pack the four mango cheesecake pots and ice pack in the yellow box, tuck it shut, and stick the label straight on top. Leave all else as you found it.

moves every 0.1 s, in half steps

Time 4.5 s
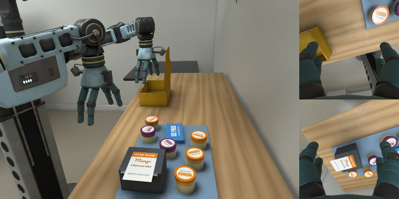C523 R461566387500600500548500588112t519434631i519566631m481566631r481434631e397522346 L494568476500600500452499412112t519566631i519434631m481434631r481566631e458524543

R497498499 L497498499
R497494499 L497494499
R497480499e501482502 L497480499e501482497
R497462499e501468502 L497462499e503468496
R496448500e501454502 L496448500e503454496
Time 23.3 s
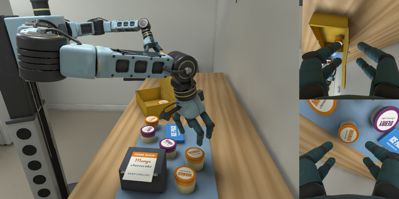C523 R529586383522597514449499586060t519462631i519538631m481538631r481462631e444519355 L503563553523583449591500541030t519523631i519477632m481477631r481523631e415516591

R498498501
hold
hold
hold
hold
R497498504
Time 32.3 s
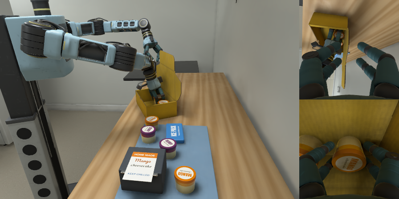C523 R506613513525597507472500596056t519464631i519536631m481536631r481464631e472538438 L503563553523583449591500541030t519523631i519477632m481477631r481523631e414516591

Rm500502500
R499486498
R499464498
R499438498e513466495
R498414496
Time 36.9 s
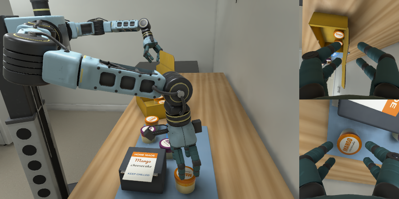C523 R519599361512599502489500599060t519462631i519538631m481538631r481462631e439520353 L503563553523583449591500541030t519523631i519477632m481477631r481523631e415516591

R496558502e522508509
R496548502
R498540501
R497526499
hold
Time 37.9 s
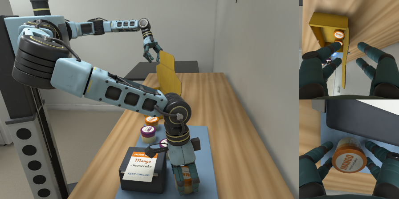C523 R518610361512599501489500599058t519464631i519537631m481537631r481463631e443522354 L503563553523583449591500541030t519523631i519477632m481477631r481523631e415516591

Rt500512500i500488500m500488500r500512500
Rt500512500i500488500m500488500r500512500
Rt500501500i500499500m500498500r500502500
Rt500503499i500493498m500493498r500507498
Rt500506498i500488497m500487497r500512497
Rt500509497i500485496m500485496r500514496
R498494501i500487497
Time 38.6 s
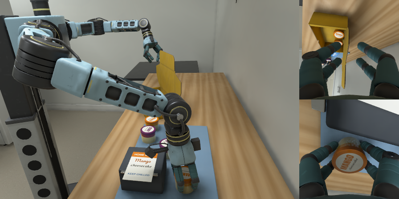C523 R518610361512599501489500599039t519473631i519528631m481529631r481472631e443522354 L503563553523583449591500541030t519523631i519477632m481477631r481523631e415516591

R498476501i500487497
R498450501
R498422501t499507499
R497404506
R491398530
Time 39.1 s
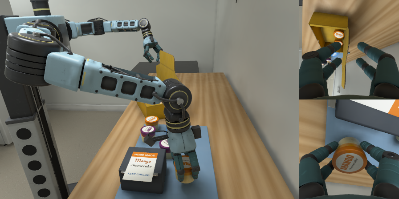C523 R518599361512599501489500599039t519473631i519528631m481529631r481472631e439519352 L503563553523583449591500541030t519523631i519477632m481477631r481523631e415516591

R486404564
R480434600500496500500
R475466626
R472490638501494502500
R471498644
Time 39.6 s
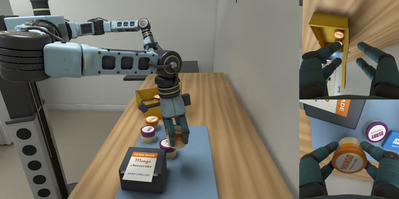C523 R514586382513599501488500599039t519473631i519528631m481529631r481472631e438518352 L503563553523583449591500541030t519523631i519477632m481477631r481523631e415516591

R469502644501494502500
R470502646e557502527
R469502644502494499500e562506538
R471500644502494499500e568506544
R468500643e573510555
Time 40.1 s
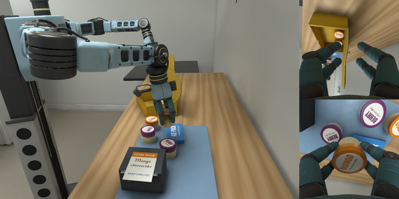C523 R508587414512599501484501599039t519473631i519528631m481529631r481472631e450519358 L503563553523583449591500541030t519523631i519477632m481477631r481523631e415516591

R468500643501494502500
R470500642
R470500642503494501500
R470500642502494499500
R470500642502494499500e568512605
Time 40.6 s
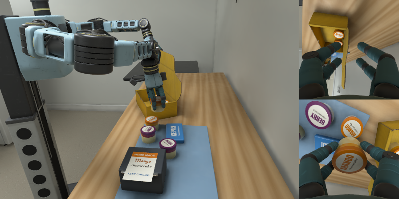C523 R502587446512599502480501598039t519473631i519528631m481529631r481472631e467522375 L503563553523583449591500541030t519523631i519477632m481477631r481523631e415516591

R470500642502496499500e561506610
R470500642502496499500
R470500642502494499500
R471500641
R471500639503494501500
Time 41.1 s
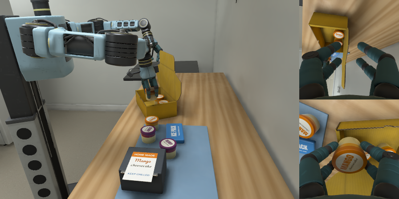C523 R496588479512599502476501597039t519473631i519528631m481529631r481472631e478524402 L503563553523583449591500541030t519523631i519477632m481477631r481523631e414516591

R471500639e509504635
R470504637502494499500
R473506626
R481506586
R492502540504498498500
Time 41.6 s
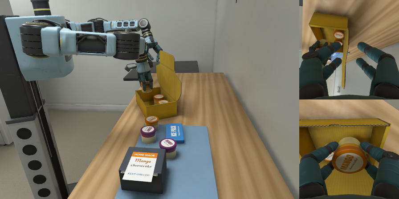C523 R490589508511599502473501596039t519473631i519528631m481529631r481472631e477526430 L503563554523583449591500541030t519523631i519477632m481477631r481523631e414516591

hold
R500498496
hold
hold
hold
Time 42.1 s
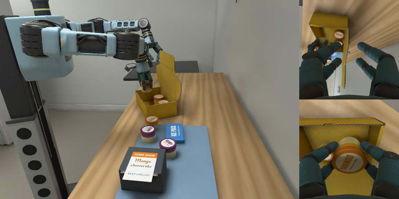C523 R490589509512599504473500596039t519473631i519528631m481529631r481472631e477526431 L503563553523583449591500541030t519523631i519477632m481477631r481523631e414516591

R500498496
hold
hold
hold
hold
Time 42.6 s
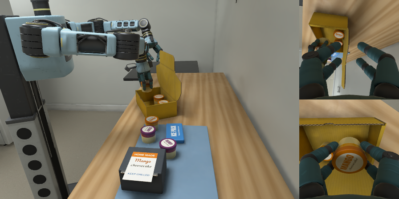C523 R490589509512599504473500596039t519473631i519528631m481529631r481472631e477526430 L503563553523583449591500541030t519523631i519477632m481477631r481523631e414516591

R497530499
R497562499
R498582496
R498580496
R498568496
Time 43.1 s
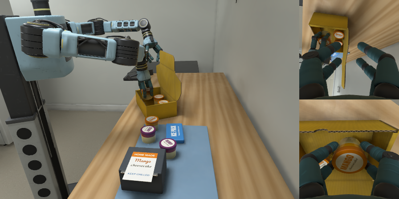C523 R490602509512599503473500596039t519473631i519528631m481529631r481472631e476532432 L503563553523583449591500541030t519523631i519477632m481477631r481523631e414516591

R497556499
R497544499
R498534496
R498520496
R498508496
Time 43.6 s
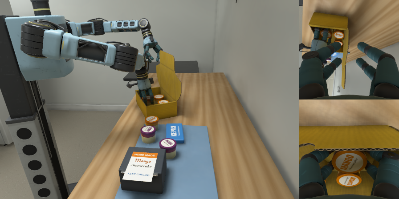C523 R490612509512599503473500596039t519473631i519528631m481529631r481472631e474537433 L503563553523583449591500541030t519523631i519477632m481477631r481523631e414516591

hold
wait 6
Rt500504499i500493499m500493499r500507499
Rt500501500i500501500m500501500r500501500
Rt500498500i500502500m500502500r500498500
Rt500496500i500504500m500504500r500496500
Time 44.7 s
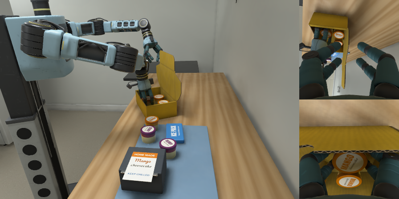C523 R490612509512599504473500596042t519472631i519530631m481531631r481471631e474538433 L503563553523583449591500541030t519523631i519477632m481477631r481523631e414516591

Rt500490500i500508500m500508500r500491500
Rt500491500i500508500m500508500r500491500
Ri500505500m500504500r500495500
Rt500498500
R498488496
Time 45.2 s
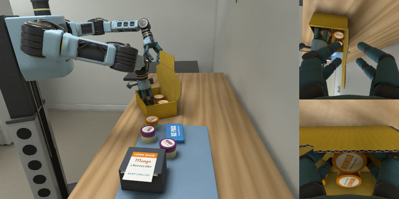C523 R490612509512599504473500596059t519462631i519538631m481538631r481462631e474538433 L503563553523583449591500541030t519523631i519477632m481477631r481523631e414516591

R498468496e507480496
R498444496e512468496
R498424496
R500410487500498500500
R500398469500494500500
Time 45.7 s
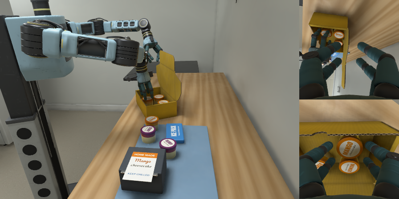C523 R490602508512599504473500596059t519462631i519538631m481538631r481462631e476531431 L503563553523583449591500541030t519523631i519477632m481477631r481523631e414516591

R504410437498486501500
R508440402498478501500
R511470377498472501500
R511488364498468501500e496484367
R510494362498468501500e485482366
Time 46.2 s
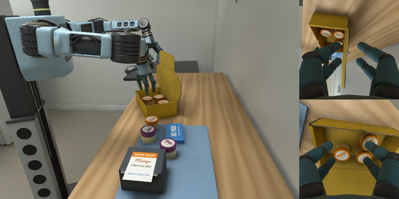C523 R491588491512599506459500591059t519462631i519538631m481538631r481462631e479525409 L503563553523583449591500541030t519523631i519477632m481477631r481523631e414516591

R510496362498468501500
R510498362498470501500
R511496364498470501500
R511496364498468501500
R510496362498468501500
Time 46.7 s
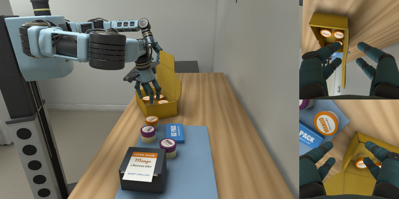C523 R494586458510599508437500577059t519462631i519538631m481538631r481462631e470522380 L503563553523583449591500541030t519523631i519477632m481477631r481523631e414516591

R507498388498474501500
R503500431
R501500472498494501500
hold
hold
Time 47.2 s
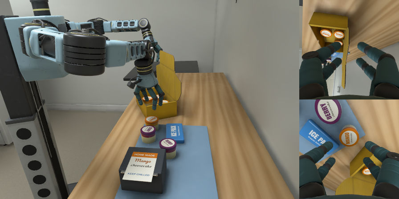C523 R496586443509599509428500569059t519462631i519538631m481538631r481462631e461521368 L503563553523583449591500541030t519523631i519477632m481477631r481523631e415516591

hold
hold
R497530499
R497560499e506512508
R497582499
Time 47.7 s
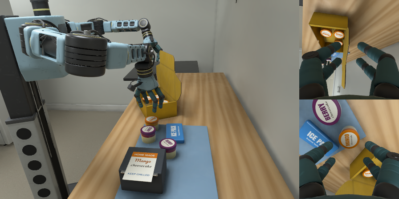C523 R496591443508599509428500569059t519462631i519538631m481538631r481462631e462522369 L503563553523583449591500541030t519523631i519477632m481477631r481523631e415516591

R499580498
R497572499
R497560499
R497550499
R497542499
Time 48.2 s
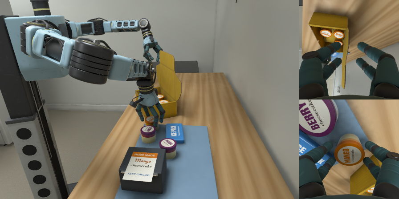C523 R496605443508599509428500569059t519462631i519538631m481538631r481462631e463527372 L503563553523583449591500541030t519523631i519477632m481477631r481523631e414516591

R497526499
hold
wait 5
R498500501
hold
hold
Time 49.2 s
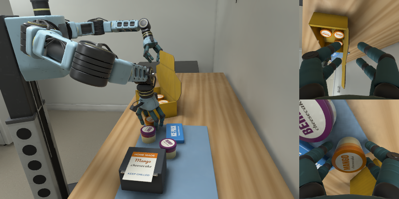C523 R496610444509599509428500569059t519462631i519538631m481538631r481462631e463528372 L503563553523583449591500541030t519523631i519477632m481477631r481523631e415516591

hold
Rt500512500i500488500m500488500r500512500
hold
Rt500512500i500488500m500488500r500512500
Rt500503500i500488500m500495500r500505500
Rt500503499i500495498m500494498r500505498
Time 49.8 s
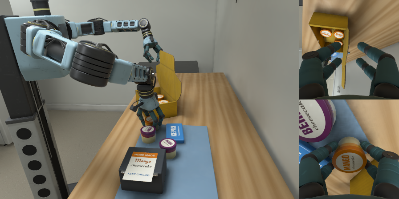C523 R496610444509599509428500569041t519472632i519528632m481530632r481471632e463528372 L503563553523583449591500541030t519523631i519477632m481477631r481523631e415516591

Rt500506498i500491497m500488497r500511497
Rt500510498i500488496m500485496r500516496
Rt500509498
R497486499
R497466499i500487497
R499440498
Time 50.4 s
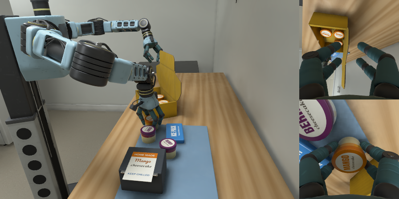C523 R495608444509599509428500569039t519473631i519528631m481529631r481472631e463528372 L503563553523583449591500541030t519523631i519477632m481477631r481523631e414516591

R499416498
R498404514500504500500
R499400541500514500500e523470522
R499418577500526500500e546474555
R501452610500536500500
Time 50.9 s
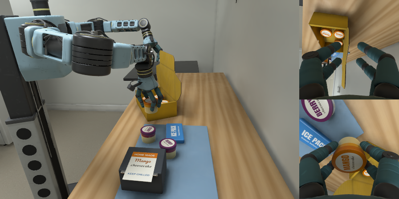C523 R496589450510599509433500575039t519473631i519528631m481529631r481472631e466522374 L503563553523583449591500541030t519523631i519477632m481477631r481523631e415516591

R500486631500544500500
R498502640500548500500
R496508640500548500500
R496510637502546499500
R496510610502536499500
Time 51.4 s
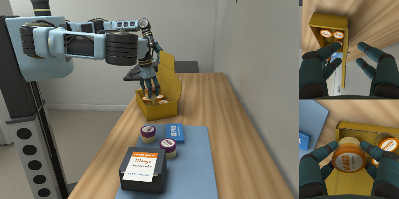C523 R496588480511599503463501593039t519473631i519528631m481529631r481472631e478524402 L503563553523583449591500541030t519523631i519477632m481477631r481523631e414516591

R495508564502522499500
hold
R498500501
hold
hold
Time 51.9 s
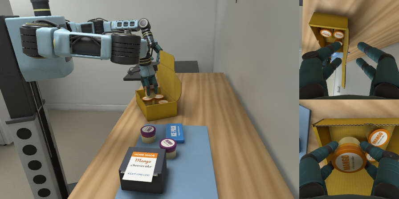C523 R496589488512599503473500596039t519473631i519528631m481529631r481472631e479526411 L503563553523583449591500541030t519523631i519477632m481477631r481523631e414516591

R499530498502500499500e498508501
R499562498
R499584498
R498582496
R498570496
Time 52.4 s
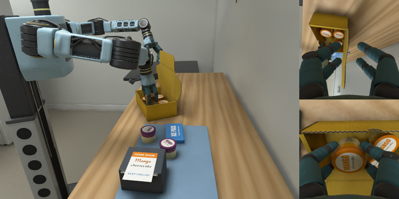C523 R496602488512599503473500596039t519473631i519528631m481529631r481472631e478531412 L503563553523583449591500541030t519523631i519477632m481477631r481523631e414516591

R496556497
R497544499
R496536497
R498522496
hold
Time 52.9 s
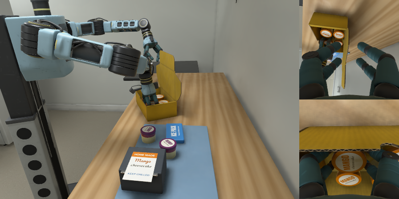C523 R496612488512599503473500596039t519473631i519528631m481529631r481472631e477536414 L503563553523583449591500541030t519523631i519477632m481477631r481523631e414516591

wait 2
R499498498
Rt499506499i500490498m500489498r500511498
Rt500502499i500497499m500496499r500504499
Rt500499500i500501500m500501500r500499500
Rt500497500i500503500m500503500r500497500
Rt500495500i500505500m500505500r500495500
Rt500490500i500510500m500509500r500491500
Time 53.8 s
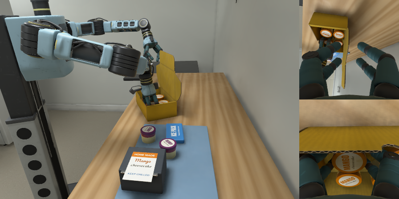C523 R496612488512599504473500596047t519468631i519532631m481533631r481468631e477536414 L503563553523583449591500541030t519523631i519477632m481477631r481523631e414516591

Rt500492500i500508500m500506500r500493500
Rt500496500i500505500r500496500
R499496498i500501500
R499476498
R498452496
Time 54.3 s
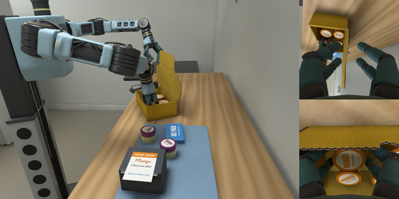C523 R496610488512599504473500596059t519462631i519538631m481538631r481462631e477535413 L503563553523583449591500541030t519523631i519477632m481477631r481523631e414516591

R498422496e510460488
R500404496500502500500
R506402481501514502500
R512414462502532504500
R521440444503552505500
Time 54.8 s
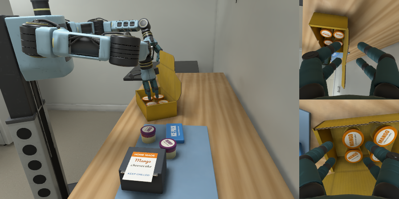C523 R497591484512599503484499599059t519462631i519538631m481538631r481462631e479527408 L503563553523583449591500541030t519523631i519477632m481477631r481523631e414516591

R528466432504568507500
R530486424506578508500
R531496421506582508500e487496439
R532498418505582506500
R534498417504582507500
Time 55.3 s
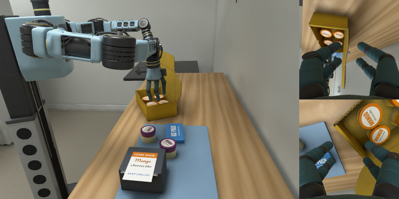C523 R505588467508600502543495590059t519462631i519538631m481538631r481462631e476525395 L503563553523583449591500541030t519523631i519477632m481477631r481523631e414516591

R532498418504582507500
R532498418503582505500
R534498417502582504500
R534498417500582504500
R532498418501582506500
